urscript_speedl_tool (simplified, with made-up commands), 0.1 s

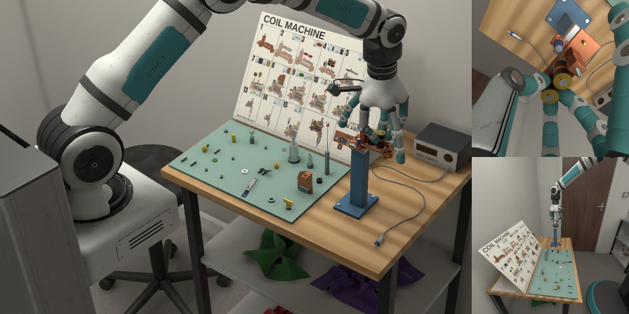R 248 945 1343, 3 100 -2, 83 -1 56, 12, tips 0 -14 146, 89 -29 145, 8 11 146, -8 12 147, -90 -29 145. Base. Camera 1162, -4 59 81, 100 6 0

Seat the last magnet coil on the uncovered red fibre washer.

speedl(in_tool([0.000, 0.000, 0.007, 0.00, 0.00, 0.00]), a=5)
rq_move(255)
set_thumb([0.000, 0.000, 0.000])
set_index([0.000, 0.000, 0.000])
set_middle([0.000, 0.000, 0.000])
set_ring([0.000, 0.000, 0.000])
set_little([0.000, 0.000, 0.000])
set_base([0.000, 0.000, 0.00])
